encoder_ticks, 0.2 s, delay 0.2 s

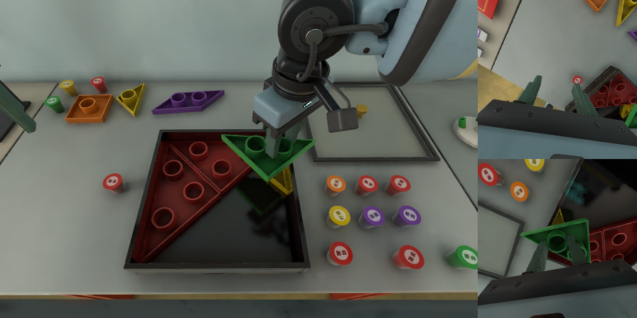R joints 138 26 -99 107 -78 84 39, 466 -75 106, 1 0 -100, -65 76 0, 39. L joints 151 69 -100 117 -73 99 -106, 429 342 178, 0 0 -100, 42 -91 0, 60. Torso joints 328. Base. Head 0 55. Camera 211 0 418, 58 0 -82, 0 -100 0
3617,2344,920,3268,1164,2999,2489,39,3763,2830,906,3385,1212,3179,842,60,328,0,0,2048,2049,2672

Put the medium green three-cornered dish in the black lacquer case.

3616,2352,956,3467,1159,2989,2245,29,3763,2830,905,3385,1211,3178,842,60,329,0,0,2048,2048,2671
